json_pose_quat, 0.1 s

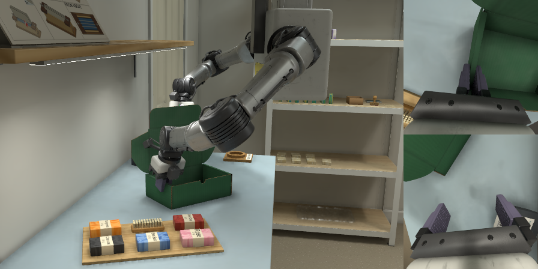R 349 -211 174, 11 49 -87, 98 -21 0, 94. L 416 135 65, 19 -32 -93, -85 -52 0, 9. Base. Camera 419 1539 524, -9 -97 -21, -100 8 2
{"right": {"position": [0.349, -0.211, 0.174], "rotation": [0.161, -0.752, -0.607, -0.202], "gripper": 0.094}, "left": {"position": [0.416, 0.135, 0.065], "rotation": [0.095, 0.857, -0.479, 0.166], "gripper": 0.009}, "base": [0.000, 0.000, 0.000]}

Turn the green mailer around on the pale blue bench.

{"left": {"position": [0.408, 0.146, 0.065], "rotation": [0.081, 0.892, -0.410, 0.173], "gripper": 0.007}}
